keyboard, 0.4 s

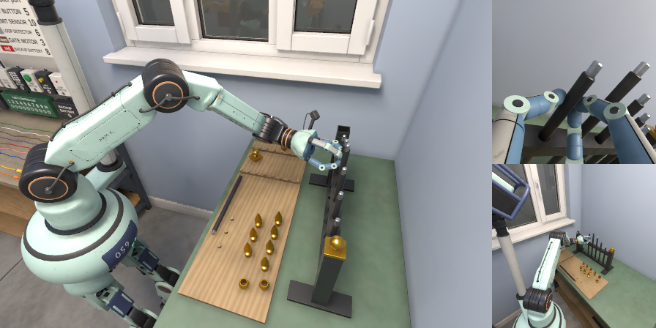R 243 502 571, 81 1 -59, -59 -4 -81, 7, tips 0 -19 146, 2 5 144, -9 6 143. Base. Camera 787, -3 67 74, 100 5 0

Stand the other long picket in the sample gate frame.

> f3 x4 thumb 0 -5 3 index 4 4 5 middle -4 3 3
